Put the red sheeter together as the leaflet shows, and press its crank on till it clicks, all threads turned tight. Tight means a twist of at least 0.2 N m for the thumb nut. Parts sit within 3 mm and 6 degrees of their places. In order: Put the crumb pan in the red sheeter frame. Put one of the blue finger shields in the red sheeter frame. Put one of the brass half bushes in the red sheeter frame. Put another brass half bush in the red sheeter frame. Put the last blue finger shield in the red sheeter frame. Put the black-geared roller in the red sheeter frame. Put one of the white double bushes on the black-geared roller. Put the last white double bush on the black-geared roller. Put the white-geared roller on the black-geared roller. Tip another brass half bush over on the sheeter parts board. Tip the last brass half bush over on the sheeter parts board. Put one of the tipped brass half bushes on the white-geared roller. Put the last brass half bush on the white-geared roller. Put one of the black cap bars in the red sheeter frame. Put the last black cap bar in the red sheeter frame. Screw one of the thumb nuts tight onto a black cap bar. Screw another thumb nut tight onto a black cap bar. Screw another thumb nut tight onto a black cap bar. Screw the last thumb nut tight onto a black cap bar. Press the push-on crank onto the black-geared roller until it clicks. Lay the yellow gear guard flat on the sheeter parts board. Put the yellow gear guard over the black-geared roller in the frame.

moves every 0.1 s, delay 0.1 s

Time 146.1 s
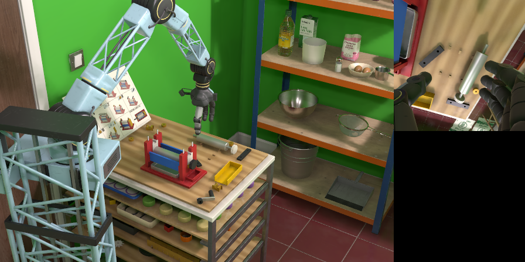C530 R502798773499600502529499596091t500436676i530554678m500550678r470552678e459641705

R530544517501521498500t500511500i500488500m500489500r500488500
R525535513501517498500t500511500i500489500m500495500r500495500
R516523508501511498500t500510500i500495500m500496500r500495500
R506511504t500510500i500496500
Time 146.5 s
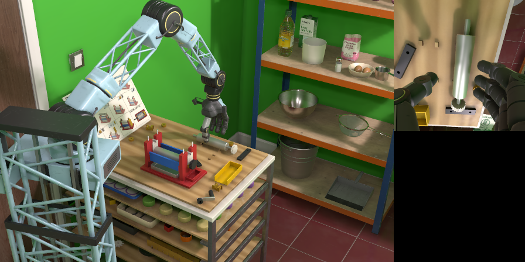C530 R514814780500600502554498584069t500447676i530540678m500540678r470541678e465657717

Rt500511500
R500499500t500503500i500497500m500498500r500498500
Rt500510498i500493499m500493499r500493499
R500500500500500500500t500502500i500499500m500499500r500499500
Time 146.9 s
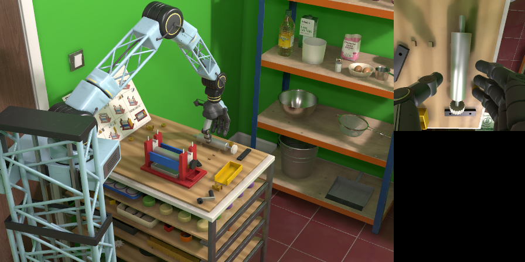C530 R515816780501600502556497583058t500456676i530537678m500537678r470538678e465660719

Rt500503500i500500499m500499500r500499500
R500505500i500503500m500503500r500503500
R500514501
R500521501m500502500
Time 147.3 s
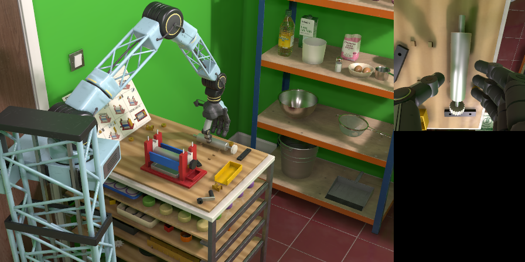C530 R515817780501600502556497583053t500460676i530536678m500536678r470536678e465660719

R500521500
R500514499
R499507499
hold
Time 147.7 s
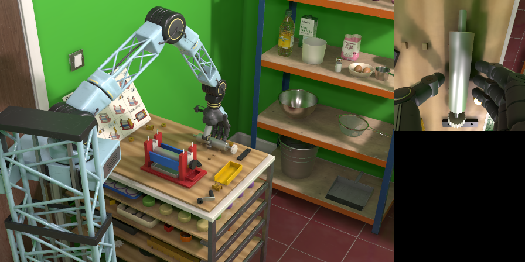C530 R515824780501600502556498583054t500460676i530537678m500537678r470538678e467666721

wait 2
R500499500t500501500i500499500m500499500r500499500
Rt500505500i500495500m500495500r500495500
R500499500t500508500i500492500m500492500r500492500
Rt500511500i500489500m500489500r500489500
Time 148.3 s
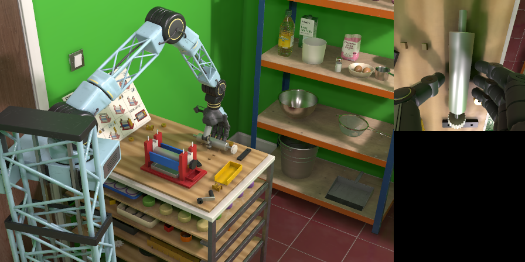C530 R514824780501600502556497583052t500461676i530536678m500536678r470536678e467666721

Rt500502500i500499500m500499500r500499500
Rt500509498i500496499m500496499r500496499
Rt500517495i500492498m500492498r500492498
Rt500523492i500488497m500488497r500488497
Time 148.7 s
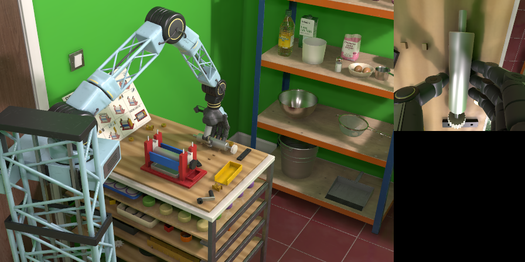C530 R514824780501600502556497583037t500469675i530529678m500529678r470529678e467666721

hold
Rt500522492i500487497m500487497r500488497
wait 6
R500492500
R500483500
R500469500
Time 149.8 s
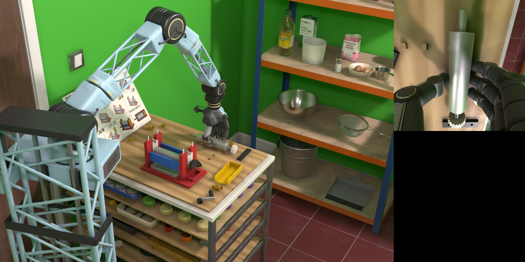C530 R514824780501600502556498583034t500470675i530528678m500528678r470528678e467665721

R499456500
R500444500
R500437500e486464480
R499435498e484464479
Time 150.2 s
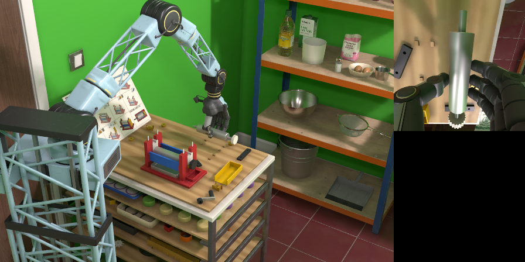C530 R514808780502600502556497583034t500470675i530528678m500528678r470528678e463655717

R496437496e482465479
R488447488e480465479
R479460479e479466477
R469477467e478467476
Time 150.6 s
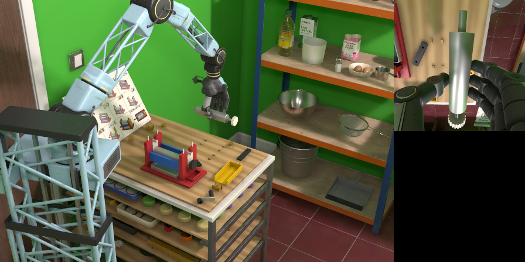C530 R513784779502600503556497583034t500470675i530528678m500528678r470528678e456640708

R461488459e477468475
R456495453
R454497451
R454498450
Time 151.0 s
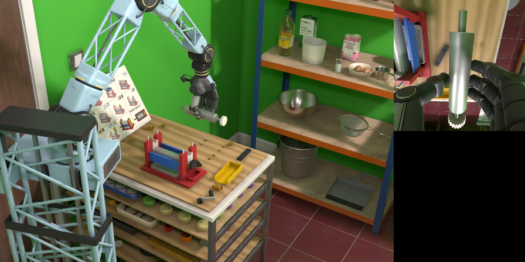C530 R499779763502600503555497583034t500470675i530528678m500528678r470528678e446627697

R454499451
R455500452
R457503455
R465511463499499501500
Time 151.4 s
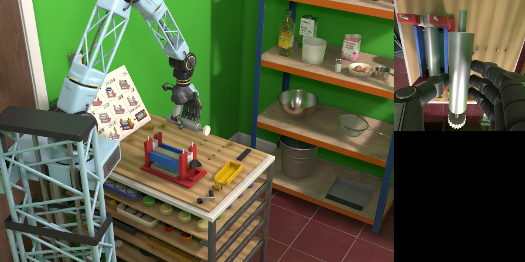C530 R480779743502600503555497583034t500470675i530528678m500528678r470528678e436617687

R474520472
R485527483
R493527492
R497517498500500500500
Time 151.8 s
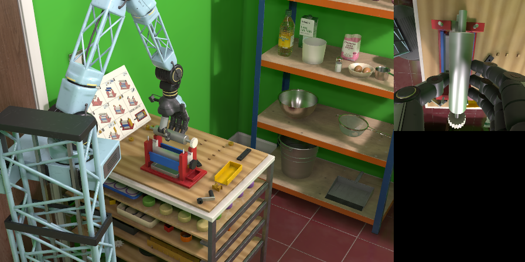C530 R469786731502600502555497584034t500470675i530528678m500528678r470528678e434615686

hold
hold
R500497499
R500498500
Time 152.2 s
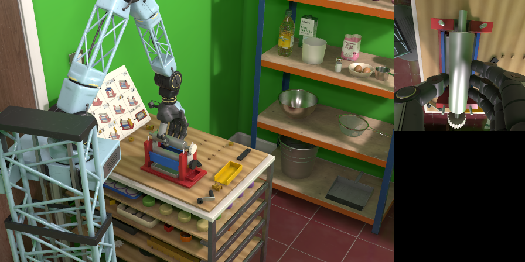C530 R468791730502600502555497584034t500470675i530528678m500528678r470528678e437618689

R500500500
R500504500
R501508500
R502509500
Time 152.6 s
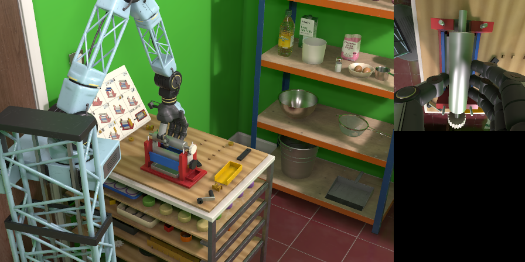C530 R468792730502600502555497584034t500470675i530528678m500528678r470528678e437618689

R501508499
R500508499
R499508500
R500508500
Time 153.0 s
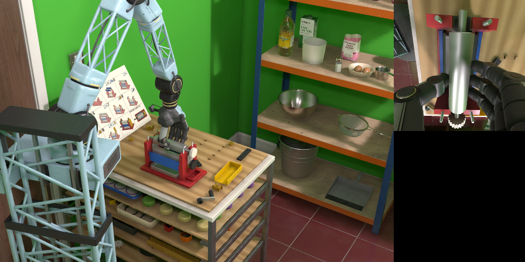C530 R469796730501600502555497584034t500470675i530528678m500528678r470528678e440621692

R500506500
hold
hold
hold
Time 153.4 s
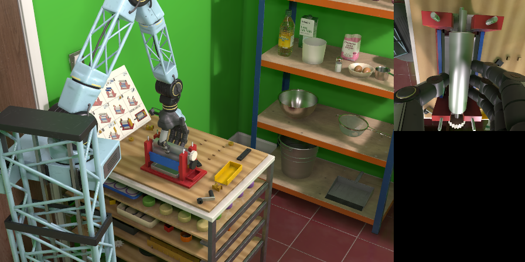C530 R469800730501600502555497584034t500470675i530528678m500528678r470528678e442623694

Rt500520493
R500500500t500510497i500494498m500494498r500495498
Rt500499500i500500501m500500501r500500501
Ri500501500m500501500r500501500
Ri500501500m500501500r500501500
Rt500500499i500501499m500501499r500501499
Rt500499500i500502500m500502500r500502500
Rt500495500i500506500m500506500r500505500
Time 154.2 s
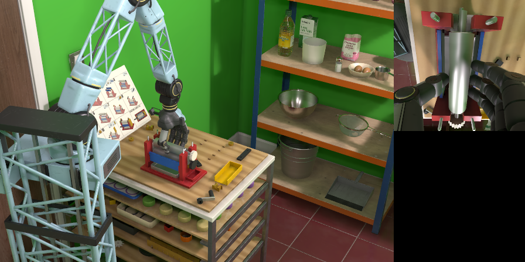C530 R469800730502600502555497584038t500468675i530530678m500530678r470530678e442623694

Rt500492500i500507500m500507500r500506500
Rt500493501
Rt500496501r500503500
Ri500501500m500501500
